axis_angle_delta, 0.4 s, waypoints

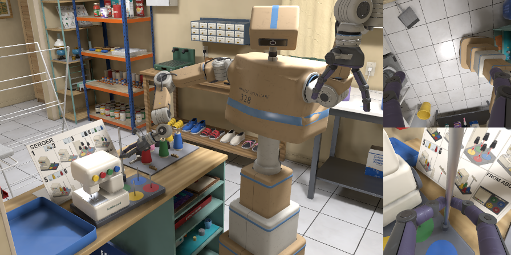R 500 -468 171, 68 -54 -50, -61 -79 2, 3, tips 0 -8 145, 0 11 146. L 328 461 614, 0 0 -100, 0 -100 0, 126, tips 0 75 146, 0 -74 147. Base. Camera 1229 897 906, -60 -71 -37, -76 65 -2

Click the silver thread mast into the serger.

right position: 0.0 0.1 -0.5; rotation: -0.80 0.59 0.01 0.5; gripper: 0.0; thumb: 0.0 2.7 -1.7; index: 0.0 -4.1 -3.0
left position: 0.0 0.0 0.0
base: 0.0 0.0 0.0
